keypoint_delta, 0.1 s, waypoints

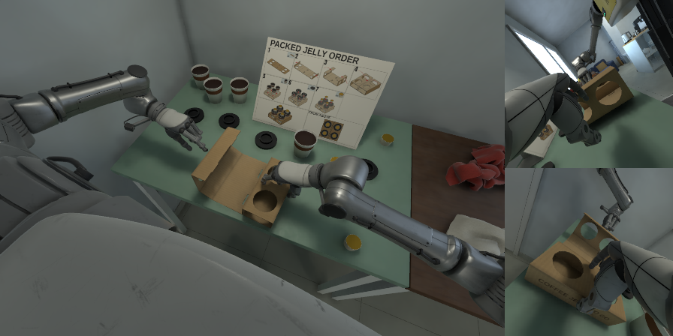R 76 612 318, -21 97 11, -87 -24 44, 49, tips 11 6 134, 16 95 135, 7 47 80, -11 44 71. L -188 579 452, 47 85 -24, -76 53 39, 48, tips 11 -7 134, 16 -95 136, 7 -47 80, -11 -44 71. Base. Head 28 57. Camera 667, 0 84 54, 100 0 0

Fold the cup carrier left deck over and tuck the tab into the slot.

R497506501503498498510505494t500501500i500501500m500500500r500500500 L522499489496503502503498499t500500500i500500500m500500500r500500501 B501500500 E497498
